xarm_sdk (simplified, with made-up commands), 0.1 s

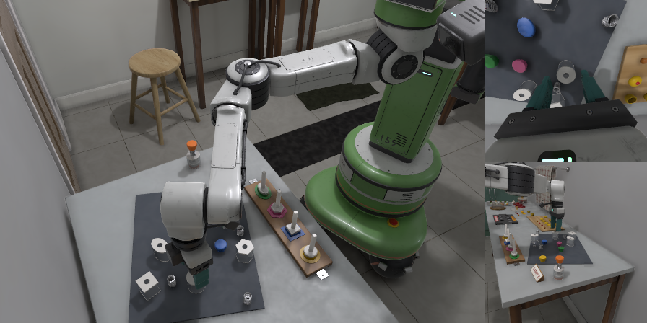R 961 -83 73, 0 0 -100, 30 95 0, 56. Base. Camera 1213 256 802, -55 -46 -70, -64 77 1
arm.set_servo_cartesian([961.4, -83.4, 72.8, -179.8, 0.0, 162.3])
arm.set_gripper_position(507)
base.move(0.0, 0.0, 0.0)

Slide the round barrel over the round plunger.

arm.set_servo_cartesian([960.8, -84.1, 67.4, -179.8, 0.1, 162.3])
